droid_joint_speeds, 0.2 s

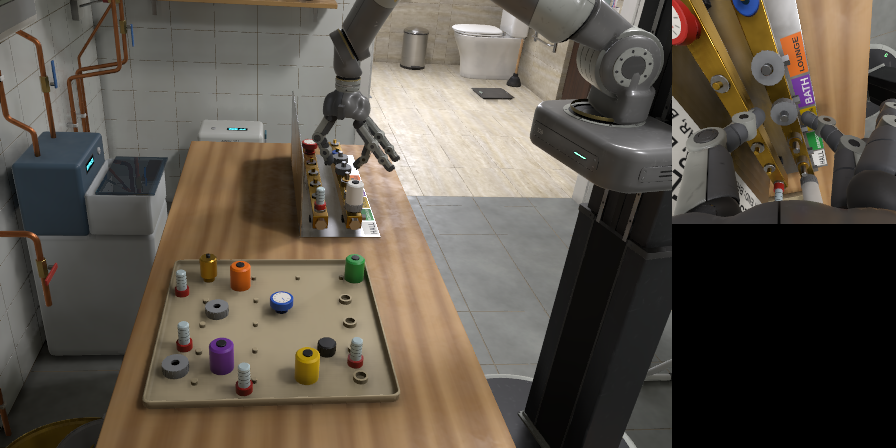R joints 16 58 -44 99 38 56 111, 431 -419 92, -1 1 -100, -86 51 2, 49, tips 0 -38 176, 30 122 159, 0 34 178, -30 120 161. Torso joints 891. Base. Camera 891 944 677, -28 -84 -47, -96 28 6

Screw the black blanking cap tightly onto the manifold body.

[-0.02, -0.05, -0.04, 0.02, -0.05, 0.05, 0.00, 0.74, 0.000, 0.011, -0.004, 0.000, 0.000, 0.000, 0.000, -0.010, -0.003, 0.000, 0.000, 0.000, 0.000, 0.000, 0.000, 0.00]
